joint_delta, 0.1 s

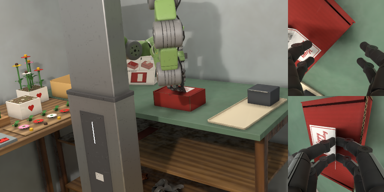R joints -43 -33 41 96 130 98 12, 410 -12 103, 51 0 -86, -86 0 -51, 0, tips 18 -5 146, 18 4 146, -18 3 146, -18 -6 145. L joints -15 12 32 62 131 140 2, 526 60 118, -8 -7 -99, 76 64 -11, 90, tips 18 53 147, 18 -53 147, -18 -53 147, -18 53 147. Torso joints 769. Base. Camera -1084 -1077 629, 72 63 -29, 63 -77 -9

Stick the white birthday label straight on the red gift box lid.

R501500500500503499499501t500526482i500462472m500463472r500535475 L468517468503529466556499t500500500i500500500m500500500r500500500 B500500500
